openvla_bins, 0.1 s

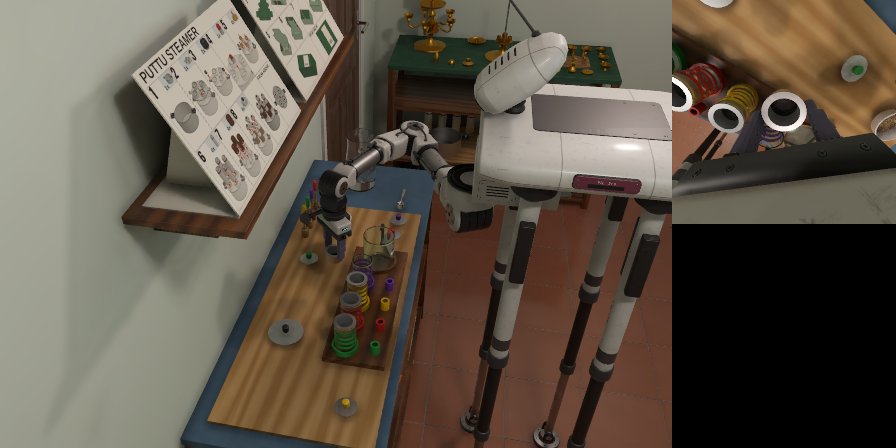R -4 72 1831, 2 80 60, -54 -50 68, 58. Base. Camera 2113, -2 -80 -60

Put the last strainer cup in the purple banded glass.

143 124 125 128 128 128 122 128 128 128
